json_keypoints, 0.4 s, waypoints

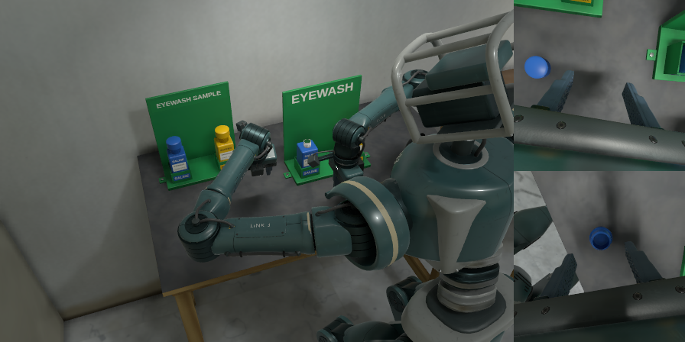R 294 51 93, 0 -1 -100, 97 -24 0, 68. L 490 215 112, 39 -15 -91, -35 -94 1, 69. Base. Camera -393 670 997, 66 -35 -66, -51 -86 -6
{"right": {"points": [294.5, 51.6, 212.8, 251.9, 61.3, 92.8, 337.0, 40.5, 92.9]}, "left": {"points": [443.3, 233.2, 221.4, 474.2, 173.5, 112.6, 505.5, 256.6, 112.1]}, "base": [0.0, 0.0, 0.000]}

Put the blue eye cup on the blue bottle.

{"right": {"points": [295.2, 50.9, 208.1, 252.1, 60.4, 88.3, 337.3, 40.1, 88.0]}, "left": {"points": [453.9, 346.4, 192.6, 492.2, 291.5, 83.6, 513.0, 377.8, 83.6]}, "base": [-0.1, 0.1, 0.000]}
